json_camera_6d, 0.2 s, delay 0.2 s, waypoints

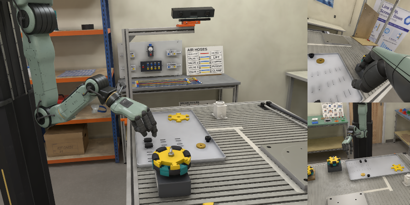R -20 112 948, 41 85 34, 70 -5 -71, 16, tips 20 31 149, 20 81 151, 8 52 89, -14 48 79. Base. Camera 517, -4 -95 -30
{"arm": {"position": [-0.020, 0.112, 0.948], "rotation": [0.583, -0.528, 0.618, 0.703, -0.054, -0.709], "gripper": 0.016, "thumb": [0.020, 0.031, 0.149], "index": [0.020, 0.081, 0.151], "middle": [0.008, 0.052, 0.089], "ring": [-0.014, 0.048, 0.079]}, "base": [0.000, 0.000, 0.000]}

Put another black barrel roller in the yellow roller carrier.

{"arm": {"position": [-0.023, 0.110, 0.999], "rotation": [0.797, -0.472, 0.378, 0.480, 0.113, -0.870], "gripper": 0.017, "thumb": [0.020, 0.030, 0.149], "index": [0.020, 0.081, 0.150], "middle": [0.008, 0.053, 0.088], "ring": [-0.014, 0.049, 0.079]}, "base": [0.000, 0.000, 0.000]}
